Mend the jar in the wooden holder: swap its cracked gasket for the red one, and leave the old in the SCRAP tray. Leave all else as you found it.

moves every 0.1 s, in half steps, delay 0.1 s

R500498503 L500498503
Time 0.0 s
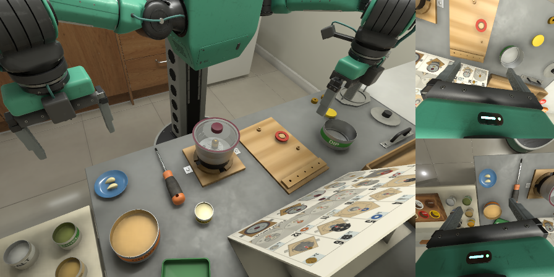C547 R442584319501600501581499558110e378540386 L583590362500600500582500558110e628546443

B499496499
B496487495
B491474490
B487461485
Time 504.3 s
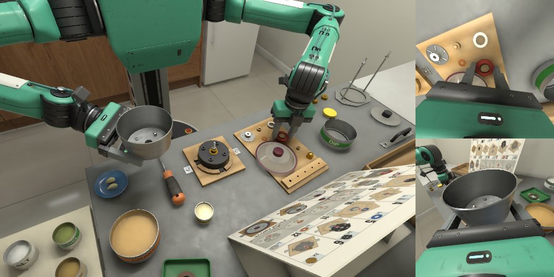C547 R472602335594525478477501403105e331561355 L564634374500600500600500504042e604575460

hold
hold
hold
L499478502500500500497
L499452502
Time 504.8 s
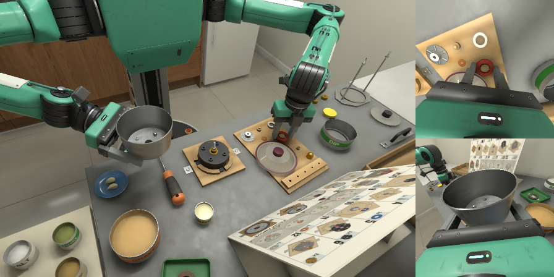C547 R472602335594525478477501403105e331561355 L564634375500600500600500504042e604575460

L497424500
L493410499e496458492
L474416491500496500500
L452438483500490500500
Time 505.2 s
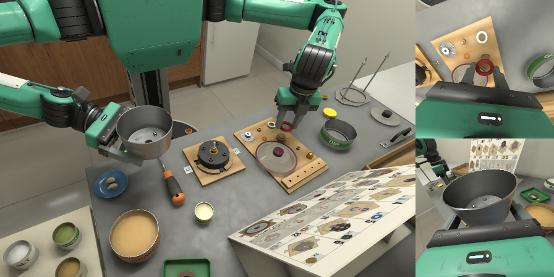C547 R472602335594525478477501403105e331561355 L564620374500600500600500504042e603569459

L433462475500484500500
L421478467500480500500
L410488464500478500500
L406490463500478500500
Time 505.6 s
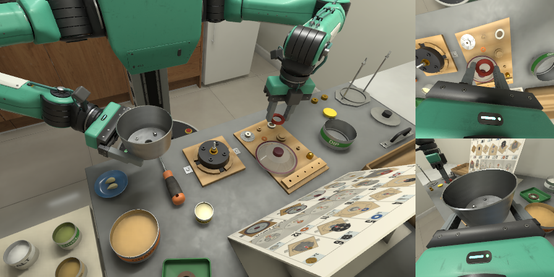C547 R472602335594525478477501403105e332561355 L551611369500600500599500515042e599564449

L403490463500480500500e455488420
L404490461500478500500e449484421
L404490461499478502500e447484427
L404492461499478502500
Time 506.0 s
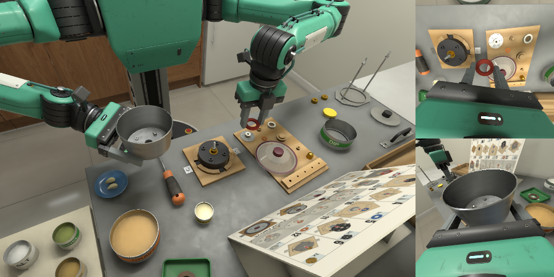C547 R472602335594525478477501403105e332560355 L531609360500600501595500531042e590562432

L404490461500478500500
L411490467500480500500
L443494481497488500500
hold
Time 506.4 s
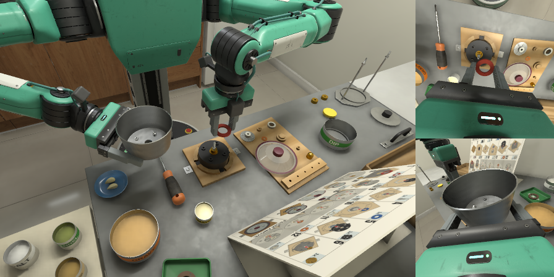C547 R472602335594525478477501403105e331561355 L510608352500600501589499545042e577559417

L503498503
hold
hold
L500520503
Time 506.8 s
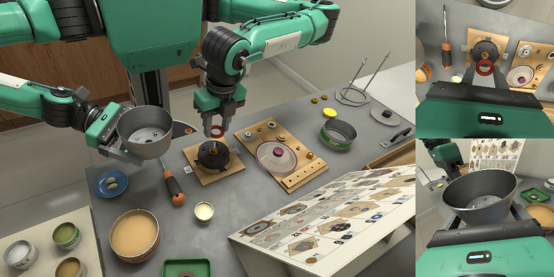C547 R472602335594525478477500403105e332560355 L508607351500600500588500547042e575559416

L500542503
L502554504
L502552504e503522500
L502550504
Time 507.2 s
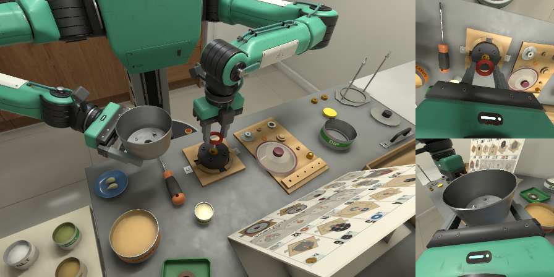C547 R472602335594525478477501403105e331561355 L508615351500600500588500547042e576564416

L502544504
L502534504
L500522503
L500512503
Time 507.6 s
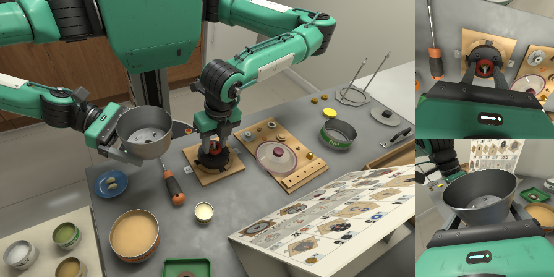C547 R472602335594525478477501403105e331561355 L508624351500600500588500547042e576568416

L500510503
L500510503
L502508501
L500504503
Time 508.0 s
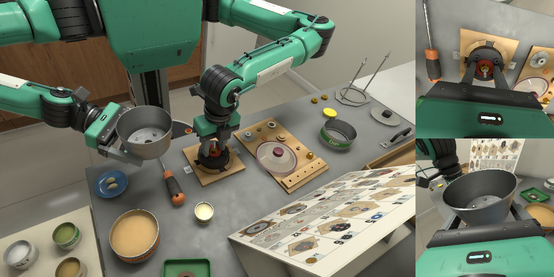C547 R472602335594525478477501403105e331561355 L508627351500600500588500547042e576569416

hold
hold
L500502503500500500508
hold
hold
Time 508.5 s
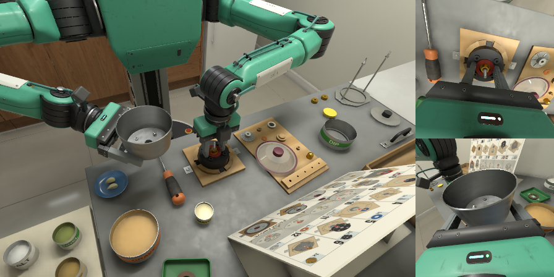C547 R472602335594525478477501403105e332561355 L508628351500600500588500547041e576570415

hold
L500488503
L500460503
L500424503500500500497
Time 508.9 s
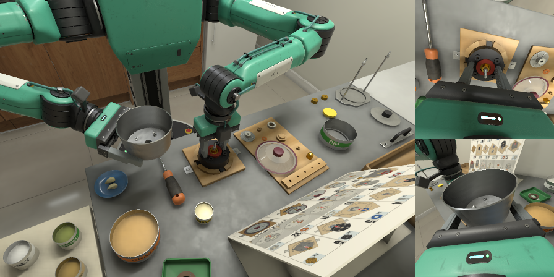C547 R472602335594525478477501403105e332561355 L508627351500600500588500547049e576569415

L502398504e496446502
L500386503500500500497e493440502
L500384503e490440502
L500384503500500500497
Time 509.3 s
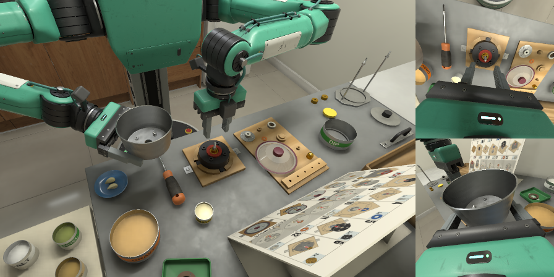C547 R472602335594525478477501403105e332560355 L508605351500600500588500547044e576559416

L500384503
L499410504500500500497
L499456504
L503488503500500500497
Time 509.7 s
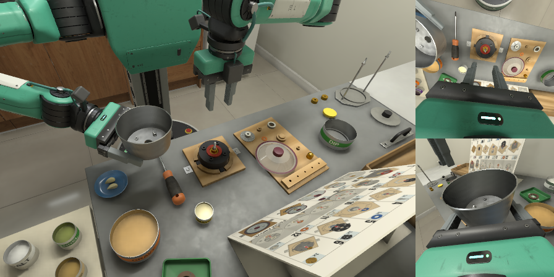C547 R472602335594525478477501403105e332560355 L508585351500600500588500547038e573548416

L503500503
L502500504500500500497
hold
L500498503500500500497
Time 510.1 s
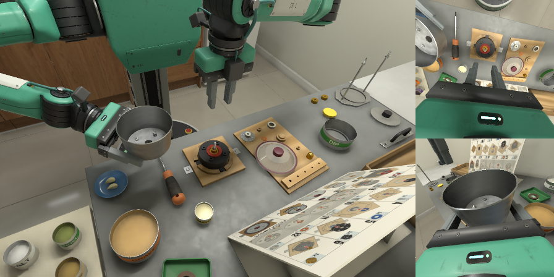C547 R472602335594525478477501403105e332560355 L508584351500600500588500547032e573548416

L502498504
L502498504499500502497
hold
L502498504500500500497
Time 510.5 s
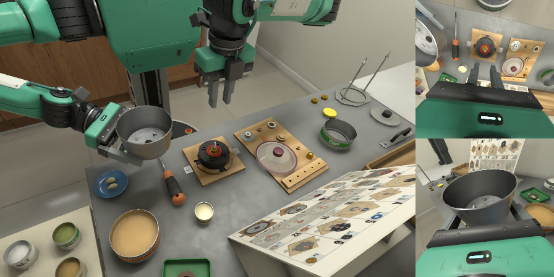C547 R472602335594525478477501403105e332560355 L508584351500600500588500547026e573548417

hold
L500498503500500500497
hold
L500500503500500500497
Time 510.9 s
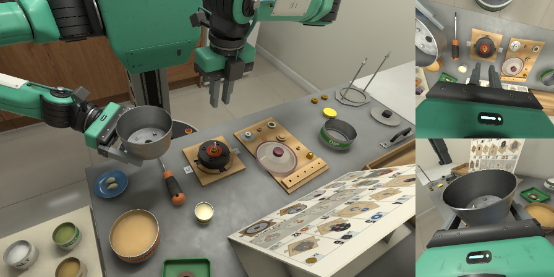C547 R472602335594525478477501403105e332560355 L508584351500600500588500547020e573548417

hold
R508496506 L502498504500500500496
R522496511
R540496518
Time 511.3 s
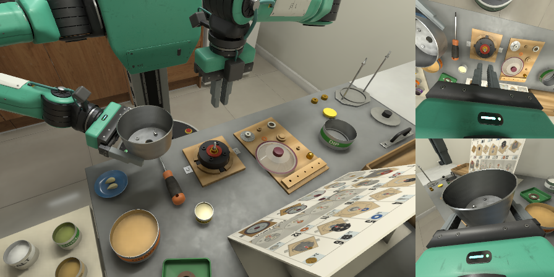C547 R473602335594525478477501403105e332560355 L508584351500600500588500547013e573548416

R555496525
R563496527
R565498528
R565496528 L500498503
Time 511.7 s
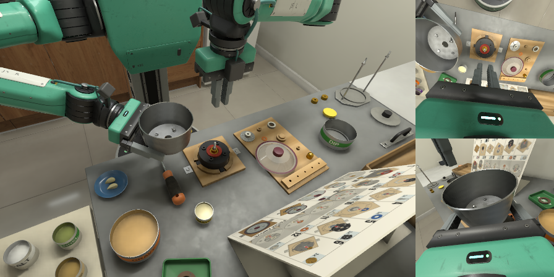C547 R483602339594525478477501403105e344557347 L508584351500600500588500547013e573548417

R565496528
R566496527
R568496528
R565500528
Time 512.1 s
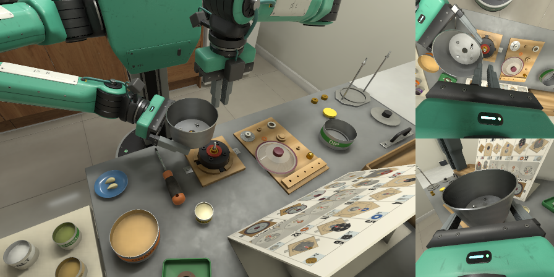C547 R498602345594525478477501403105e360554339 L508584351500600500588500547013e573548416

R559504526
R547512521e567500483
R533524517e553510487
R519536511499500502500e533530489
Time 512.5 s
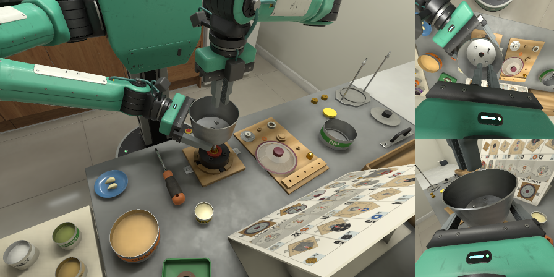C547 R510605350594525478477500403105e377553334 L509584351500600500588500547013e573548417

R508546506e516548490
R500548503e509546492
R499544502
R499538502
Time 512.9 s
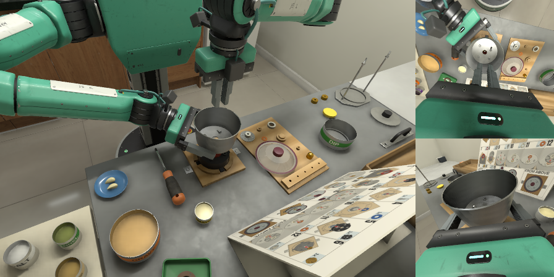C547 R512615350594526477477500403105e382561332 L508584351500600500588500547013e573548417

R499532504
R499520504
hold
hold
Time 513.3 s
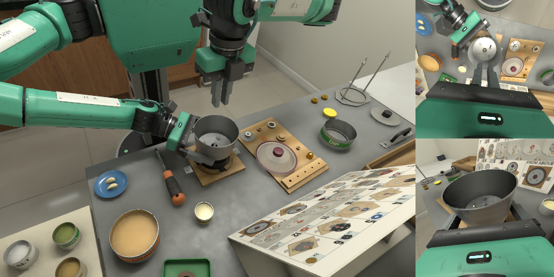C547 R512621351594526478477500403105e382567331 L508584351500600500588500547013e573547417

hold
R502502501
R503506500
R502504501
hold
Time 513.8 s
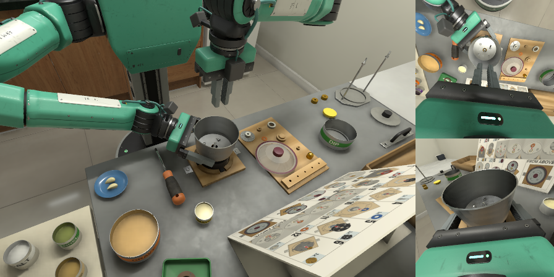C547 R512622350594526478477500403105e383568331 L508584351500600500588500547013e573547417

hold
hold
R500500503
R500502503
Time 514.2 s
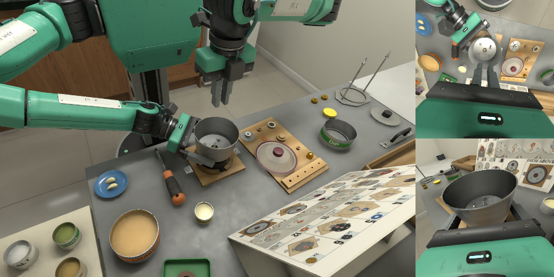C547 R512622350594526478477500403105e383568331 L508584351500600500588500547013e573547417

R500502503
R500502503
R500502503
R500502503
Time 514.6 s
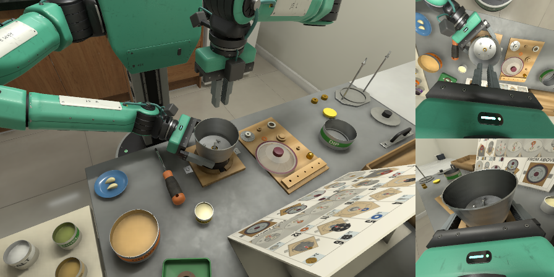C547 R512623350594526478477500403105e383569331 L508584351500600500588500547013e573547417

hold
hold
hold
R499502502
R499508502
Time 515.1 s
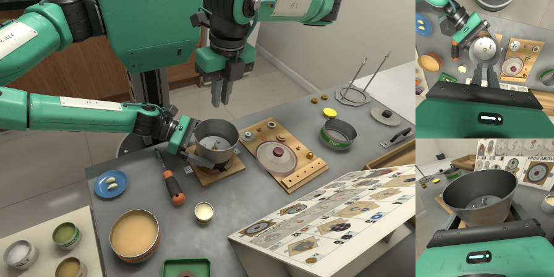C547 R512624350594526478477500403105e383570331 L508584351500600500588500547013e573547417

hold
hold
R500502503500500500510
hold
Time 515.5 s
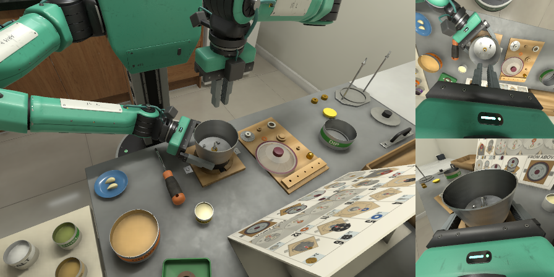C547 R512625350594526478477500403105e383571331 L508584351500600500588500547013e573547417

hold
hold
R497498503
R485492506
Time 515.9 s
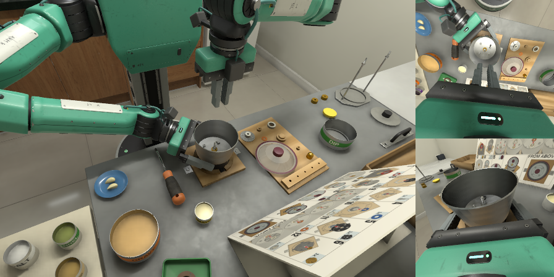C547 R512625350594526478477500403110e383572331 L508584351500600500588500547013e573548417

R469486508
R460484511
R456484512
R446480515
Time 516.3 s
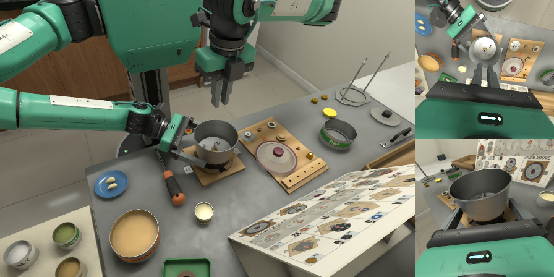C547 R507624352594526478477500403110e377571332 L508584351500600500588500547013e573547417

R439476514
R435464503e424468525
R435450490e419460534
R436438480
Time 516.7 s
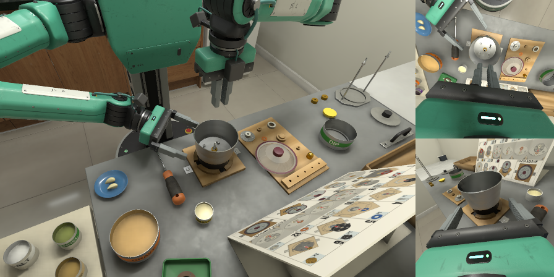C547 R493617353594526478477500403110e363567336 L508584351500600500588500547013e573548417

R435432474
R435428472
R436428470499500502500
R436428470e415476570
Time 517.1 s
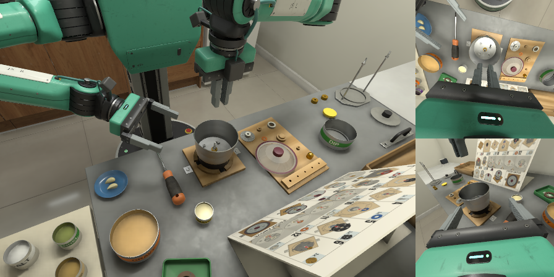C547 R480605348594526478477500403110e343558347 L508584351500600500588500547013e573548416

R442432472e426488566
R465456486
R490482497
R502498501500500500500
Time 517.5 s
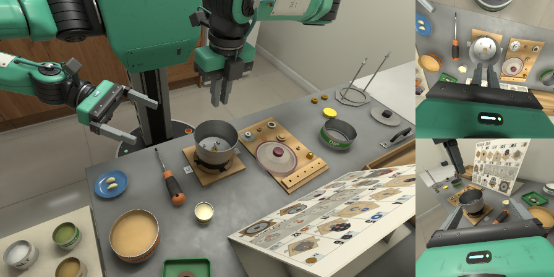C547 R469592342594526478477500403110e327554360 L508584351500600500588500547013e573548417

hold
L500504503
L509538502
L520578498
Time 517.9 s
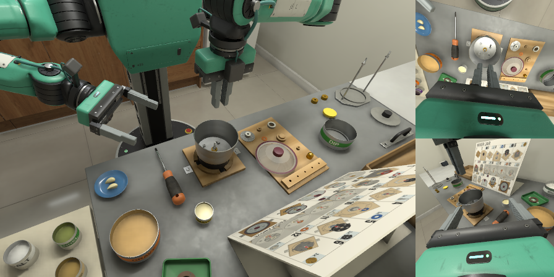C547 R469592342594526478477500403110e327554361 L508585351500600500588500547013e573548416

L527600496e520548507
L524600497e518546507
L521598497
L521592497500494500500
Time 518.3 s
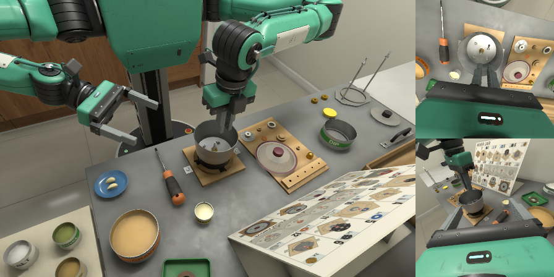C547 R469592342594526478477500403110e327554361 L513606350500600500588500547013e577557418

L514558499500460500500
L506520502498422499500
L500498503498404499500e498496499
L500496503498400499500
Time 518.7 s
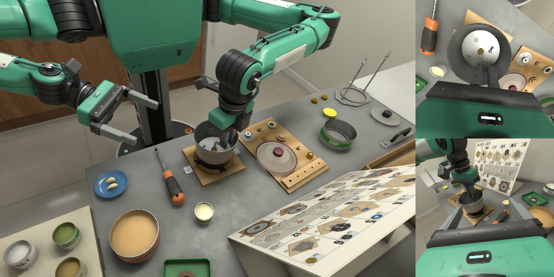C547 R469592342594526478477500403110e327554361 L516617349500600500572500570013e579564418

L502496501499400502500e498494499
L502502501499408502500
L503522503500442500500
L505542504500478500500
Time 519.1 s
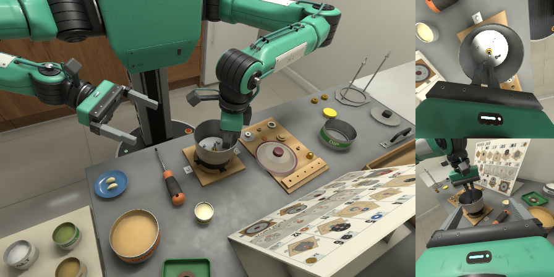C547 R469592342594526478477500403110e327554361 L516617349500600500503500600013e579563419

L504540501500496500500
L503528503
L500514503
hold
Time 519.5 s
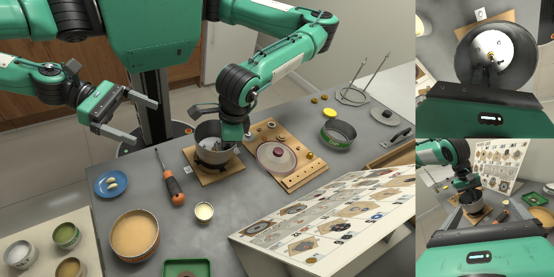C547 R469592342594526478477500403110e327554361 L516625349500600500499500600013e579567418

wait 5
L502496501
Le497494497
hold
L500498503500500500503
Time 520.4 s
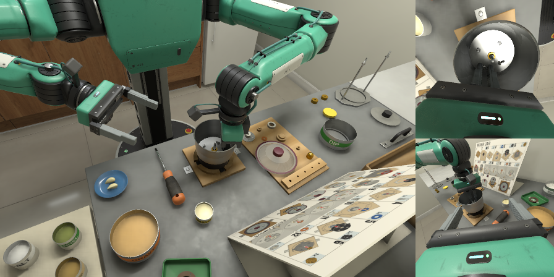C547 R469592342594526478477500403110e327554361 L516625349500600500499500600013e579567418

L500500503500500500487
hold
hold
hold
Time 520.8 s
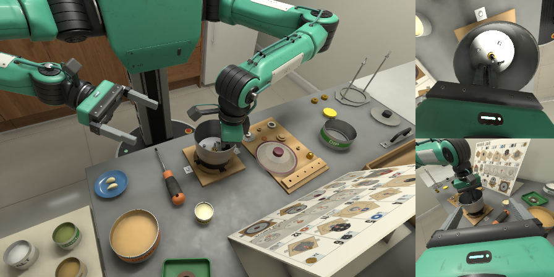C547 R469592342594526478477500403110e327554361 L516625349500600500499500600008e579567418

L500498503499508502500
L500498503499546502500
L500498503500588500500
L500498503500610500500e498500499
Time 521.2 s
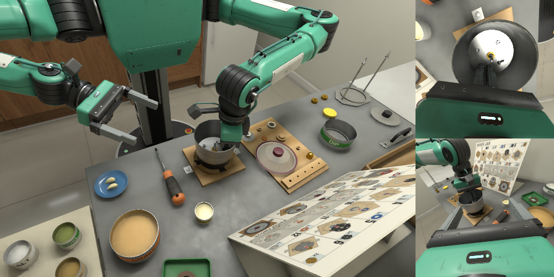C547 R469592342594526478477500403110e327554361 L516625349500600500512500599008e579567419

L500498503500614500500
L500498503500614500500
L500498503500614500500e500504500
L502498504500616500500
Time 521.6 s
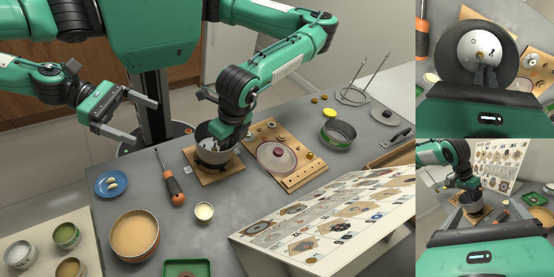C547 R469592342594526478477500403110e327554361 L516625349500600500581500559008e579568418

L502498504500616500500
L502498504500614500500e500502500
L502498504500614500500
L502498504500614500500
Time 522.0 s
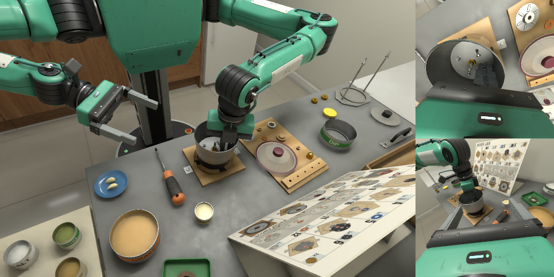C547 R469592342594526478477500403110e327554361 L516625349500600500598500479008e579568418

L503498503500614500500
L503498503500616500500e498500499
L503498503500616500500
L503498503500614500500
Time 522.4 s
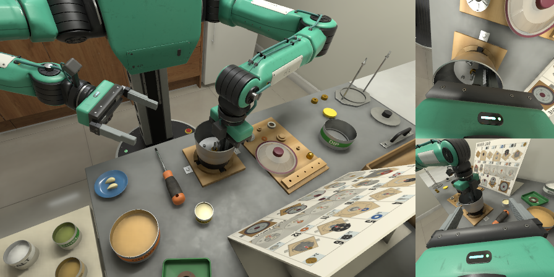C547 R469592342594526478477500403110e327554361 L516625349500600500550500413008e579569418

L503498503501614498500e498500499
L503498503500614500500
L503498503500606500510
L503498503500568500507
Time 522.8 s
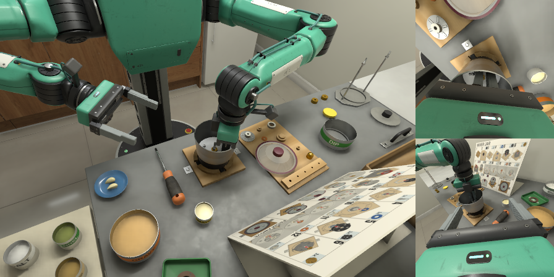C547 R469592342594526478477500403110e327554361 L516625349500600500469500405008e579569418

hold
L500498503
L499496502
L497488503
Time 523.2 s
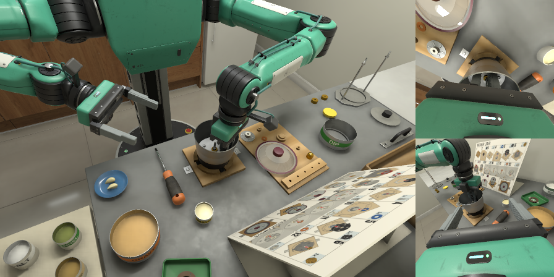C547 R469592342594526478477500403110e327554361 L516625349500600500442500418015e579570418

L496480505500492500500
L497482503500454500500e497486497
L500492503500412500500e498488499
L500498503498390499500
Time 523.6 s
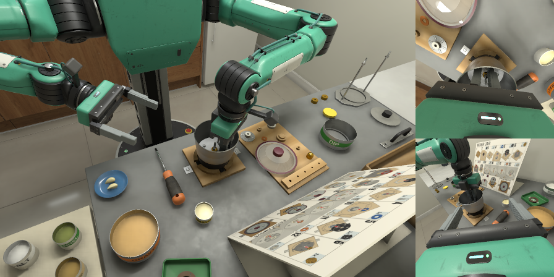C547 R469592342594526478477500403110e327554361 L516622349500600501454500411015e579568418

L500500503500386500500
L500498503500386500500
L502498501500386500500e497492497
L500498503500386500500
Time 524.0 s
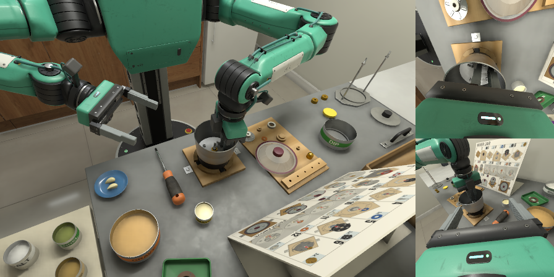C547 R469592342594526478477500403110e327554361 L516622349500600500533500406015e579568418

L500498503500386500500
L500498503500386500500
L502498501500384500500e497494497
L500498503500386500500
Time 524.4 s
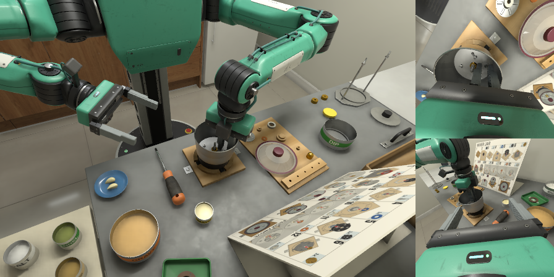C547 R469592342594526478477500403110e327554361 L515622349500600500587500452015e579567418

L500498503500386500500
L502498504500386500500e498496499
L503498503500384500500
L500498503498386499500
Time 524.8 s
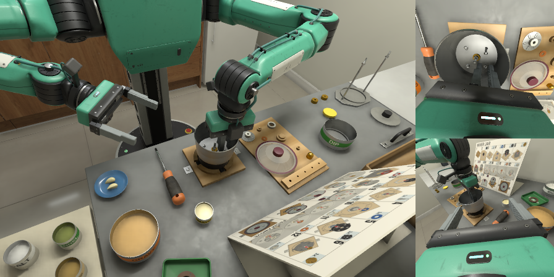C547 R469592342594526478477500403110e327554361 L516622349500600500591500543015e579566418

L500498503498386499500e497494497
L500498503500386500500
L502500501499394502500
L503510503499432502500
